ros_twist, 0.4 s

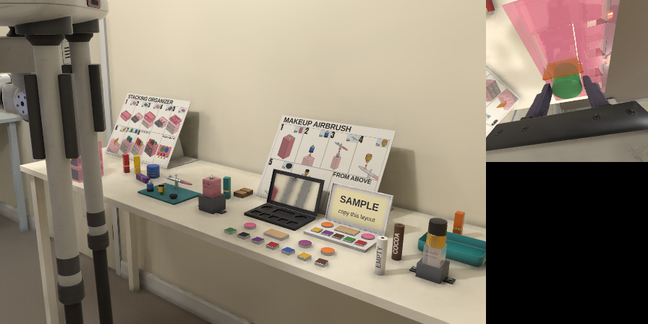R 754 46 961, 22 22 -95, -73 68 -1, 57. Base. Camera -1147 -452 1364, 96 -8 -27, -8 -100 1

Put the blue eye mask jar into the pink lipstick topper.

twist: {linear: {x: -0.005, y: -0.005, z: 0.022}, angular: {x: 0.00, y: 0.00, z: 0.00}}
gripper: {position: 0.062}
cmd_vel: {linear: {x: 0.000, y: 0.000}, angular: {z: 0.000}}
